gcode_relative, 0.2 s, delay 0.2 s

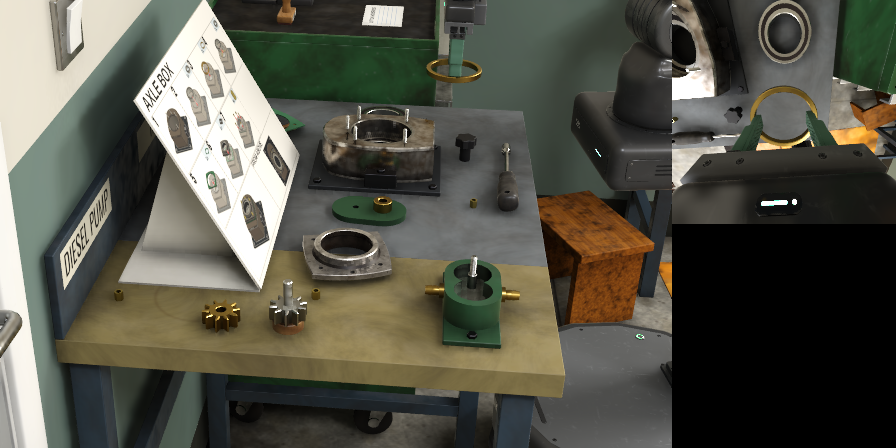R 426 0 974, 0 0 -100, -17 -99 0, 62. Base. Camera 775 1700 1608, -8 -87 -48, -100 8 2

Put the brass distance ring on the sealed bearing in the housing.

G91 G1 X33.4 Y34.1 Z0.8 A0.0 B0.0 C0.0 S71.7
